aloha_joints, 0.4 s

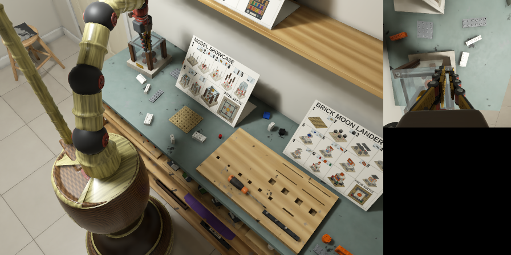R joints -41 28 24 67 0 61 116, 554 456 188, 0 0 -100, -97 -25 0, 8. Torso joints 216. Base. Camera -65 -753 1298, 35 47 -81, 79 -61 -1
[-0.715, 0.483, 0.416, 1.175, -0.001, 1.062, 2.033, 0.06, 0.216, 0.000, 0.000, 0.000]

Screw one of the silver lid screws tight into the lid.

[-0.715, 0.481, 0.419, 1.178, -0.011, 1.048, 2.486, 0.17, 0.216, 0.000, 0.000, 0.000]
